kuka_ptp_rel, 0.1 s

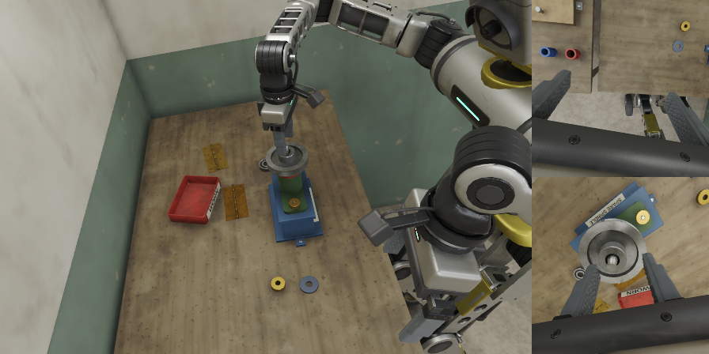R joints 111 40 -97 102 -73 92 -90, 433 -155 1038, 0 1 -100, 49 87 1, 51. L joints -12 119 40 109 -60 88 -159, 387 309 1168, 27 -7 -96, -26 -97 0, 110. Torso joints 391. Base. Camera 543 540 1648, -5 -70 -71, -97 21 -14

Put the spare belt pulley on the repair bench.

R: PTP_REL {A1 -1.31, A2 0.65, A3 -0.64, A4 0.88, A5 -1.39, A6 -1.29, A7 0.08}
